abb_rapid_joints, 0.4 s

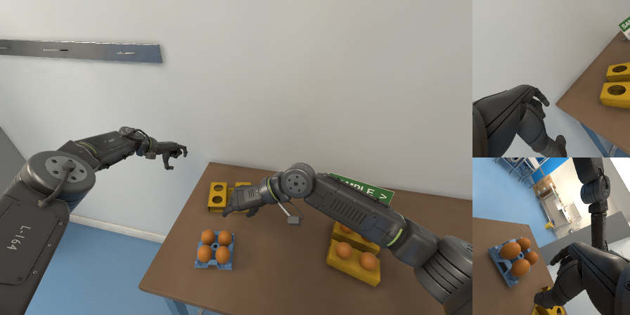R joints 64 29 -68 98 91 -54 -52, 497 42 123, 25 27 -93, -24 95 21, 36, tips 13 6 105, 13 73 106, 5 36 63, -8 34 56, -18 33 50. L joints 93 28 -139 31 9 44 114, 727 285 110, 12 -27 -96, -84 48 -24, 38, tips 12 -5 96, 13 -74 97, 5 -37 63, -8 -34 56, -18 -33 50. Torso joints 732. Base. Camera 143 10 569, 81 8 -58, 10 -100 0
T_ROB_R: MoveAbsJ [63.5,29.5,-67.7,98.4,91.1,-53.9,-51.9], vmax, fine, tool0;
T_ROB_R: g_MoveTo 36.1;
T_ROB_R: Set_thumb [12.6,6.1,104.7];
T_ROB_R: Set_index [13.0,73.0,105.7];
T_ROB_R: Set_middle [5.1,36.5,62.6];
T_ROB_R: Set_ring [-8.4,34.0,55.7];
T_ROB_R: Set_little [-18.0,32.8,50.2];
T_ROB_L: MoveAbsJ [93.2,27.8,-139.3,30.9,9.4,44.0,113.8], vmax, fine, tool0;
T_ROB_L: g_MoveTo 37.8;
T_ROB_L: Set_thumb [12.4,-4.9,95.9];
T_ROB_L: Set_index [12.5,-73.9,96.9];
T_ROB_L: Set_middle [5.1,-36.6,62.9];
T_ROB_L: Set_ring [-8.2,-33.7,55.9];
T_ROB_L: Set_little [-18.3,-32.9,50.5];
Set_torso [732.0];
Set_base [0.0,0.0,0.0];

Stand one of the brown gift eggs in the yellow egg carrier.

T_ROB_R: MoveAbsJ [61.3,29.5,-69.2,104.3,91.2,-55.5,-68.4], vmax, fine, tool0;
T_ROB_R: g_MoveTo 36.4;
T_ROB_R: Set_thumb [12.6,5.8,104.7];
T_ROB_R: Set_index [13.1,73.2,105.7];
T_ROB_R: Set_middle [5.1,36.5,62.7];
T_ROB_R: Set_ring [-8.4,34.0,55.8];
T_ROB_R: Set_little [-17.8,32.9,50.3];
T_ROB_L: g_MoveTo 38.0;
T_ROB_L: Set_index [12.6,-74.1,96.9];
T_ROB_L: Set_middle [5.6,-36.6,62.7];
T_ROB_L: Set_ring [-8.3,-33.1,55.3];
T_ROB_L: Set_little [-18.2,-32.9,50.5];
